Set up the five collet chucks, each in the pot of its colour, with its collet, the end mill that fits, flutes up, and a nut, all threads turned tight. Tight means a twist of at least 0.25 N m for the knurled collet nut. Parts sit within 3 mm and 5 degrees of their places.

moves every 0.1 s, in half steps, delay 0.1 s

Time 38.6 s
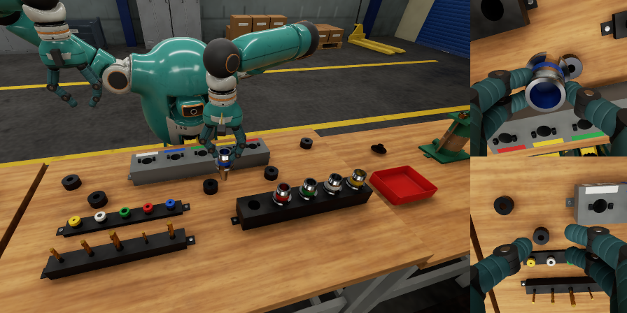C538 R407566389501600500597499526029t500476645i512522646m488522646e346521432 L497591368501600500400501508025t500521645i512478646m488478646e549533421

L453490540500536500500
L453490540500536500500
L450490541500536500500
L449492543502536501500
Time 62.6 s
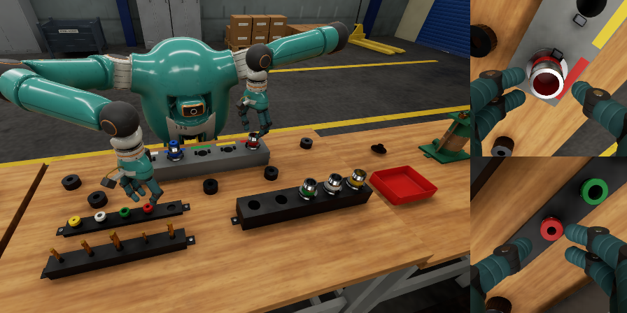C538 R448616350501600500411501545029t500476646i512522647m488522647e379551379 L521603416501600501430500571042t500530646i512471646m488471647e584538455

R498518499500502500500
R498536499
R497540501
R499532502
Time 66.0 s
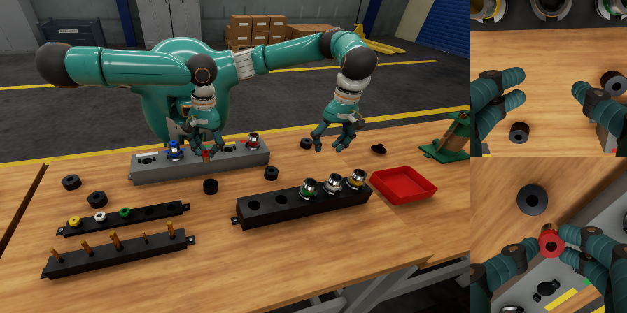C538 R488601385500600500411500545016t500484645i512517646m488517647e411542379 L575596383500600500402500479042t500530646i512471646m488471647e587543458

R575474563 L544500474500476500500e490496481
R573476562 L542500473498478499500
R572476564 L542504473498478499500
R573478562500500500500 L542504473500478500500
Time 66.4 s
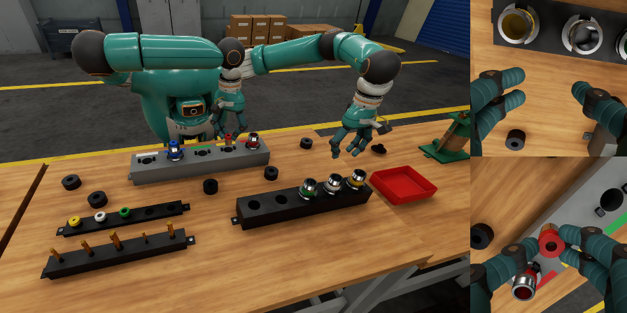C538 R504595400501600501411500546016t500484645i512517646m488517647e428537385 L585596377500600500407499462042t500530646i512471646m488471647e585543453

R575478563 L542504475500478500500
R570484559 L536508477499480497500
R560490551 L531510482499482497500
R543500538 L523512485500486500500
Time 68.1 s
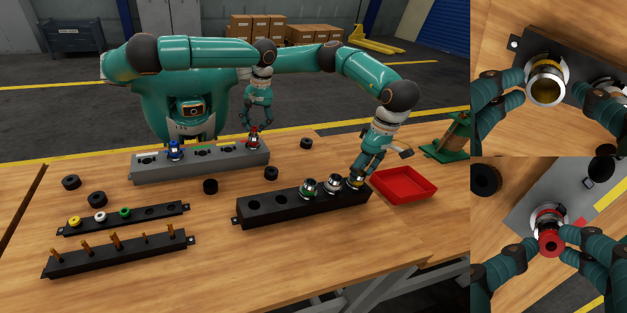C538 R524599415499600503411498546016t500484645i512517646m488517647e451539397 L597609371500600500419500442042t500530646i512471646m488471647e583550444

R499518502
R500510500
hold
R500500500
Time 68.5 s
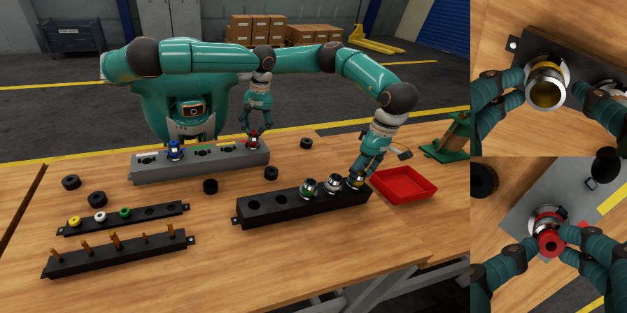C538 R524603415499600503411498546016t500484645i512517646m488517647e451541396 L597610371500600499419500442042t500530646i512471646m488471647e583551444

hold
Rt500508497i500493498m500492497 Lt500495500i500504500m500504500
Rt500503499i500498499m500497499 Lt500494500m500505500
R500498500t500499500i500501500m500501500 Lt500494500i500504500m500505500
Rt500498500i500502500m500502500 Lt500494500i500504500m500505500
Rt500497500i500503500m500503500 Lt500494500i500504500m500505500
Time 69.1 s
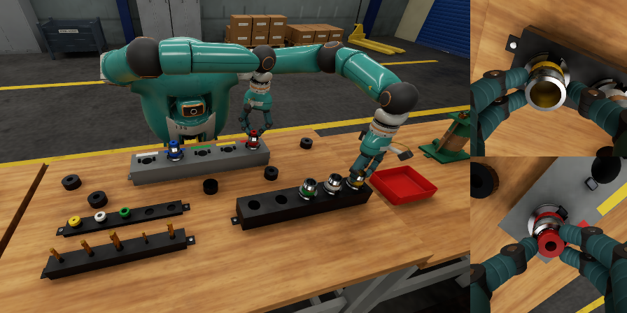C538 R524603415499600503411498546018t500482645i512518646m488517647e451541396 L597610371500600499419500442032t500524646i512475646m488475647e583550444

Rt500496500i500504500m500504500 Lt500499499i500500501m500501499
R500496500i500503500 Lt500488496i500508498m500509497
R500484500 Lt500478490i500517494m500517494
R497474497t500499500i500501500 Lt500470485i500523491m500523491
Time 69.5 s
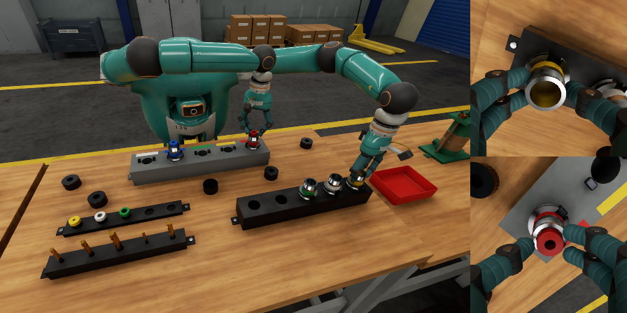C538 R524602415499600503411498546026t500478646i512521647m488521647e451541396 L597610371500600499419500442029t500522646i512476647m488477646e583550444

R481478488t500499500 Lt500472486
R463488479 L500496500t500472486i500522492m500523491
R446494467 L500478500
R433498457 L500458500
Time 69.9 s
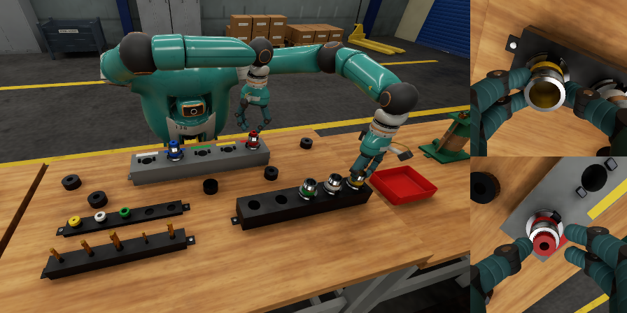C538 R520598413500600503411498546028t500477646i512522647m488522647e447539394 L597610371500600500419500442026t500520645i512477646m488478646e583551444

R423502454 L500442500
R418504452 L497432501500502500500
R419506450e417496471 L490424503500512500500
R419506450 L482416508500524500500
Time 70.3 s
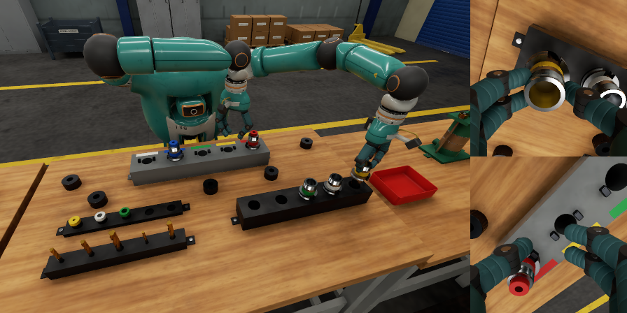C538 R504598403500600503411499546028t500477646i512522647m488522647e431538385 L597599371500600499418500442026t500520645i512477646m488478646e582547444

R420508450497498501500 L464416516500532500500
R419508450 L446422524500536500500e496462526
R419508450500500500500 L430436531501538498500e501464532
R419508450 L423448535501538498500
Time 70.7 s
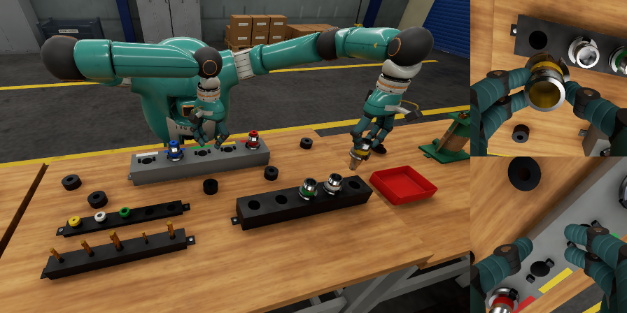C538 R483600390500600501411499545028t500477646i512522647m488522647e407540379 L588580375500600499406500465026t500520645i512477646m488478646e580538449

R419510450 L417460537500538500500
R420510450 L415468538502536501500
R420510450 L412476539502536501500
R420510450 L408482540500536500500
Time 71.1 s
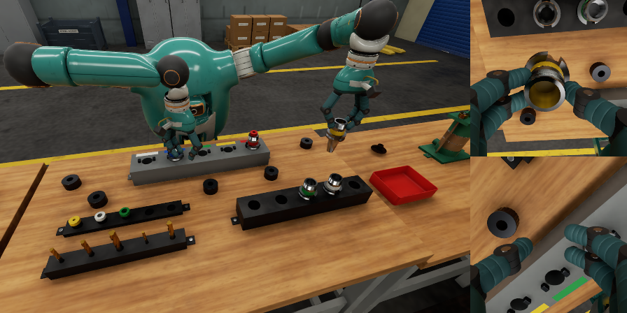C538 R468602379500600502411500546028t500477646i512522647m488522647e393542379 L571573382501600499401501490025t500520645i512477646m488478646e581535453

R420510450e427506517 L410488540500536500500
R420510450 L410492539501536503500e495486507
R420510450498498499500 L410498540502538501500e493486502
R419514450 L410502540500538500500e491486496
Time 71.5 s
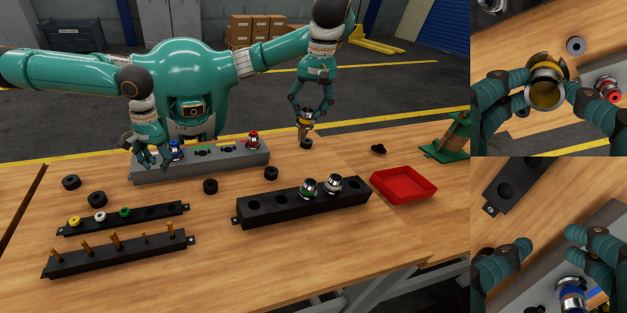C538 R450604368500600501411500546028t500477646i512522647m488522647e377544382 L551571390501600499402501518025t500520645i512477646m488478646e581533456

R419514450 L408506538500536500500e488488491
R421514449 L408508538502536501500e486488486
R421514449 L413514537502536501500e486490482
R421514449 L413520537499538502500e481490476
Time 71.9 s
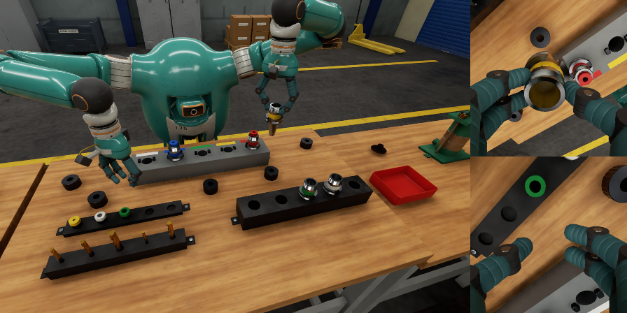C538 R432607357501600501411500545028t500477646i512522647m488522647e364548387 L531573399501600499411501545025t500520645i512477646m488478646e579530454

R422518451 L413528537499538502500e477492470
R423520454 L418534535500536500500e476494467
R429520456 L426544532502534501500e475498465
R440520462 L439548526502532501500e475500465
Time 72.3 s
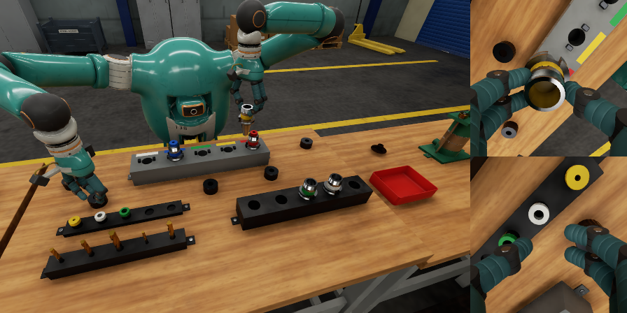C538 R415611346501600501411500545028t500477646i512522647m488522647e356550391 L512579407501600498427502569025t500520645i512477646m488478646e574528448

R455518472497498501500 L461546517500526500500
R472516483 L482536508499516502500
R488510491 L495520502499508502500t500473487i500523491
hold
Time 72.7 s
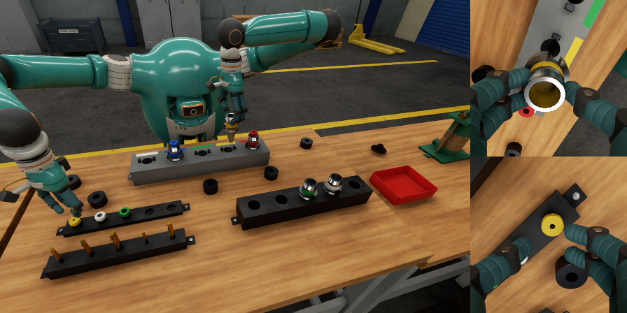C538 R404615339501600500410501544028t500477646i512522647m488522647e353552393 L502590411500600499442501581025t500520645i512477646m488478646e571530441

L502496501500500500500
hold
hold
hold
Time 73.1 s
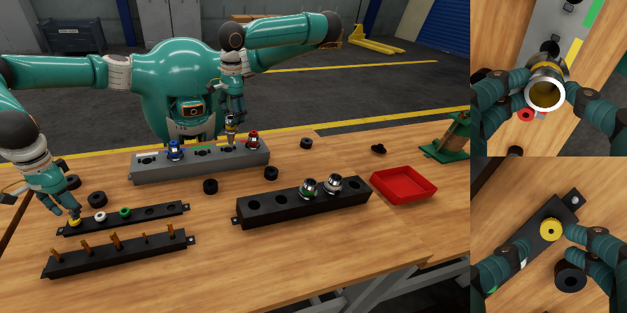C538 R404616339500600500410500544028t500477646i512522647m488522647e353552393 L502590411500600498443501582025t500520645i512477646m488478646e571530441

R502500501
hold
hold
hold
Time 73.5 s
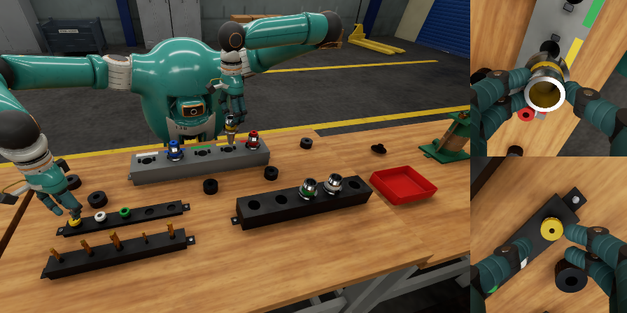C538 R404616339500600500410500544028t500477646i512522647m488522647e353552393 L502590411500600498443501582025t500520645i512477646m488478646e571530441

R499520502 L492512499
R499538504 L486528497502502501500
R497540501 L489536496
R500532500 L494538498
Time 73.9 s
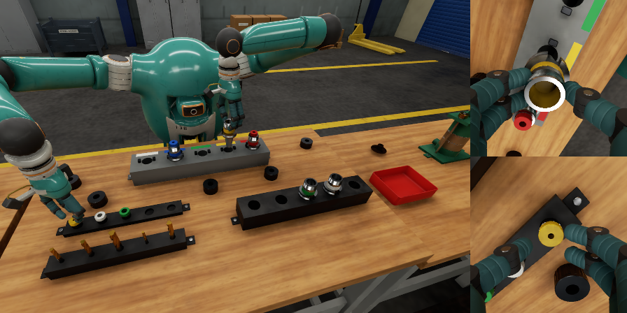C538 R404621339500600500410500544028t500477646i512522647m488522647e353554393 L500595411500600499444500583025t500520645i512477646m488478646e570531439

R500520500 L500542500
R499506502 L500540500e499512491
L500534500e497508492
L500526500
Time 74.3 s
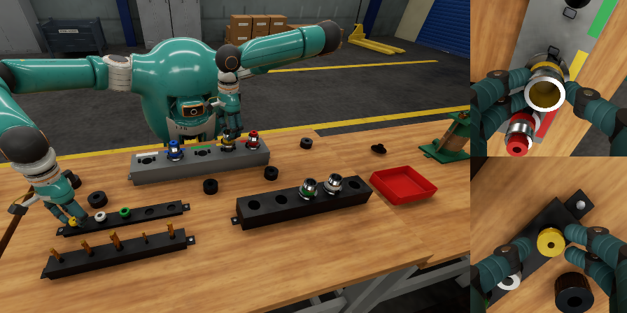C538 R404624339500600500410500544028t500477646i512522647m488522647e353555392 L500604411500600500443500582025t500520645i512477646m488478646e570535436

L499522502
L500518500
L500512500
hold
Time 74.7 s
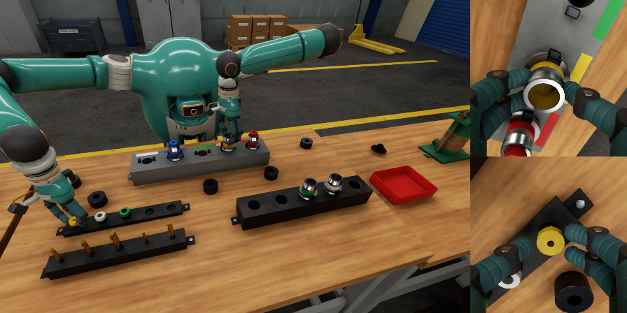C538 R404624339500600500410500544028t500477646i512522647m488522647e353555392 L500608411499600499443501582025t500520644i512477646m488477646e570537435

hold
L498502499
hold
hold
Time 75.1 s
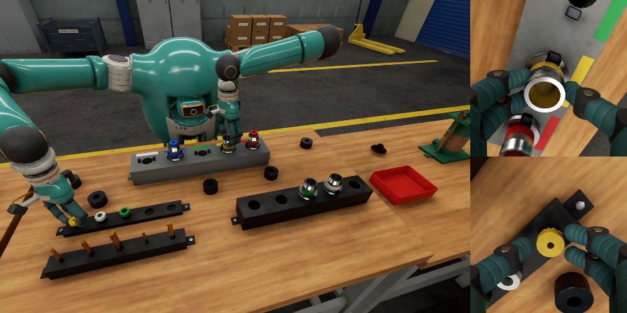C538 R404624339500600500410500544028t500477646i512522647m488522647e352555392 L500609411500600499444500583025t500520645i512477646m488478646e570537435

Rt500505500i500495500m500494500 L500500500t500486495i500512496m500512497
L500498500t500499500i500501500m500501500
Rt500505500i500495500m500494500 Lt500501500i500499500m500499500
Rt500505500i500495500m500494500 Lt500502500i500498500m500497500
Rt500501500i500500499m500494500 Lt500503500i500497500m500497500
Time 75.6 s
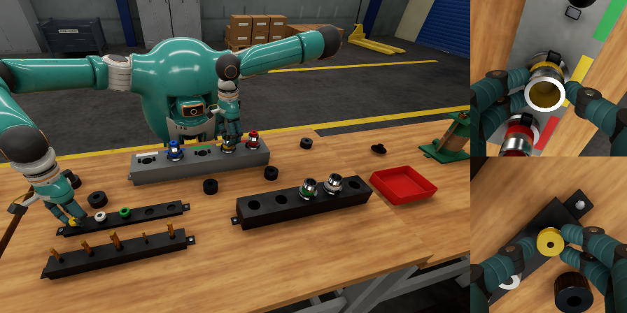C538 R404624339500600500410500544019t500482646i512518647m488516647e352555392 L500609411500600499444500583030t500523645i512475646m488475647e570537435

Rt500503499i500497499m500497499 L500498500t500507500i500495500m500495500
Rt500508497i500494498m500495497 L500484500500498500500i500495500
Rt500512495i500492497m500493496 L501472498500494500500i500498500m500498500
Rt500509496i500494498m500494497 L507470494501490498500t500502500
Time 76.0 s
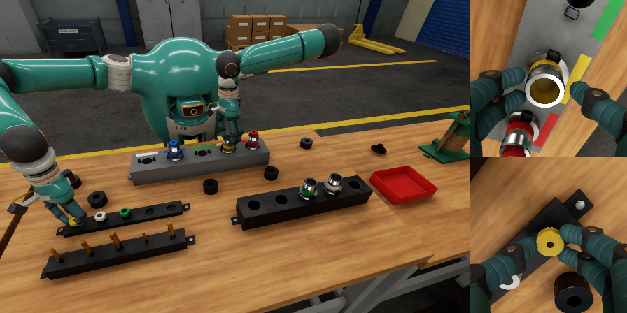C538 R404624339500600500410500544017t500482646i512517646m488515647e352555392 L500607411499600499443500582041t500529645i512470646m488471647e570537435

R500498500t500509497i500493498m500493498 L512474490501486498500
R502482501 L522478483500480500500
R506464502 L529482475500476500500
R518458513 L536486469500474500500
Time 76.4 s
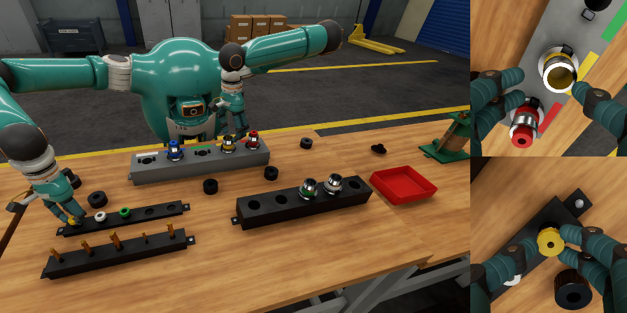C538 R404622339500600500410500544017t500483645i512517646m488515647e352555392 L504601407500600500432500574042t500530645i512471646m488471647e571535438

R537460527t500510496i500492497m500492497 L541488466500472500500e514500518
R559458542t500511496i500491497m500491497 L544490463500470500500e513498518
R572458553t500512495i500490497m500490496 L541490464500472500500e508500512
R579460558 L541492464500472500500e507502509
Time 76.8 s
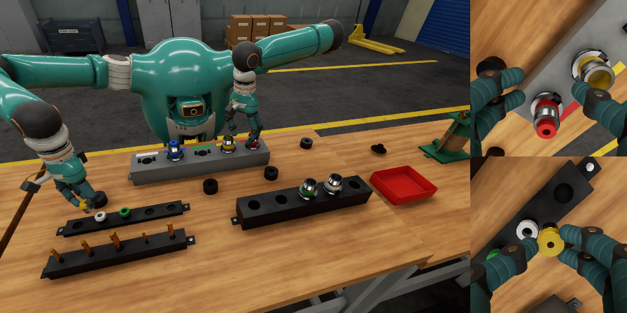C538 R414612346500600499410501544016t500483645i512517646m488515647e354552392 L513599400500600500418500557042t500530645i512471646m488471647e574535441

R582464559 L541494464500470500500
R584464560e542476480 L540494462498470499500
R582466559e546476479 L542496463498472499500
R584468560e553476478 L541494464498472499500
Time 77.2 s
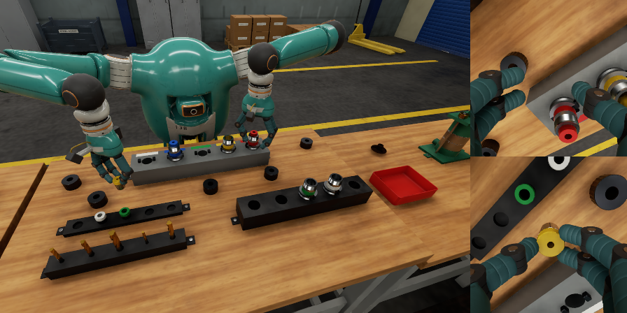C538 R432604360500600499410500544016t500483645i512517647m488515647e361547388 L522597391500600500407500538042t500530645i512471646m488471647e576536443

R584470560 L541496464500472500500
R584468560 L542494463500472500500
R583474562503500499500 L542500463500472500500
R586472561 L540496462498470499500
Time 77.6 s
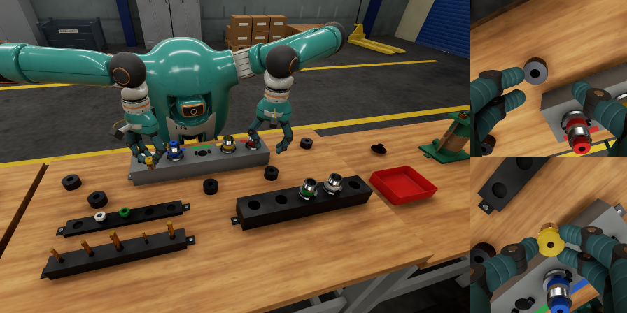C538 R451598373500600500410500544016t500483645i512517647m488515647e375542383 L531596383499600500401499517042t500530645i512471646m488471647e577537443

R586472561e579472489 L541498464500470500500
R584474560e581468496 L541498464500472500500
R583478562 L542498463498472499500
R585480563 L540500462498472499500
